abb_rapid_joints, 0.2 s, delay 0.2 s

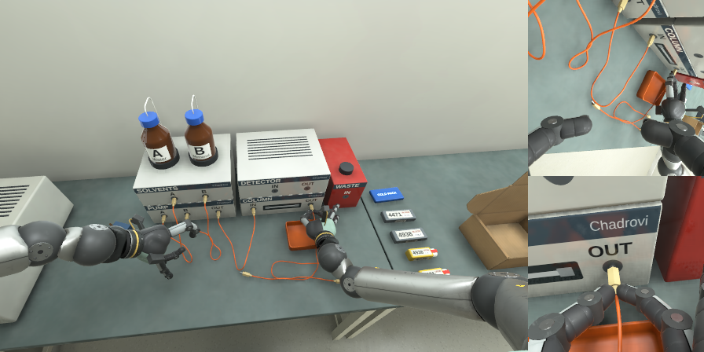R joints 29 40 -88 85 45 -38 150, 604 -229 47, 90 -4 -43, -5 -100 0, 0, tips 0 -10 144, 23 86 142, 0 7 147, -23 88 140. L joints 77 69 -113 123 -19 -9 -114, 458 161 182, 34 -59 -73, 36 -64 68, 40, tips 0 30 129, 23 -103 129, 0 -28 131, -23 -102 129. Torso joints 854. Base. Camera 129 -7 798, 66 -6 -75, -10 -100 0
T_ROB_R: MoveAbsJ [28.9,39.9,-87.6,85.5,44.9,-37.6,149.5], vmax, fine, tool0;
T_ROB_R: g_MoveTo 0.0;
T_ROB_R: Set_thumb [0.0,-9.7,144.4];
T_ROB_R: Set_index [23.0,85.8,142.1];
T_ROB_R: Set_middle [0.0,7.3,146.6];
T_ROB_R: Set_ring [-23.0,88.4,140.4];
T_ROB_L: MoveAbsJ [76.6,69.3,-112.6,122.5,-19.4,-8.6,-113.9], vmax, fine, tool0;
T_ROB_L: g_MoveTo 40.1;
T_ROB_L: Set_thumb [0.0,30.1,128.7];
T_ROB_L: Set_index [23.0,-102.5,129.0];
T_ROB_L: Set_middle [0.0,-27.7,130.7];
T_ROB_L: Set_ring [-23.0,-102.4,129.1];
Set_torso [853.6];
Set_base [0.0,0.0,0.0];

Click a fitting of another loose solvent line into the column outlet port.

T_ROB_R: MoveAbsJ [30.3,38.8,-85.7,82.9,41.4,-36.9,151.3], vmax, fine, tool0;
T_ROB_R: Set_thumb [0.0,12.9,132.1];
T_ROB_R: Set_index [23.0,89.3,139.5];
T_ROB_R: Set_middle [0.0,-27.6,124.1];
T_ROB_R: Set_ring [-23.0,87.4,140.4];
T_ROB_L: MoveAbsJ [76.6,69.0,-112.5,122.0,-19.5,-8.3,-113.7], vmax, fine, tool0;
T_ROB_L: g_MoveTo 40.3;
T_ROB_L: Set_thumb [0.0,30.0,128.8];
T_ROB_L: Set_index [23.0,-103.0,128.3];
T_ROB_L: Set_middle [0.0,-27.8,130.6];
T_ROB_L: Set_ring [-23.0,-101.6,129.9];
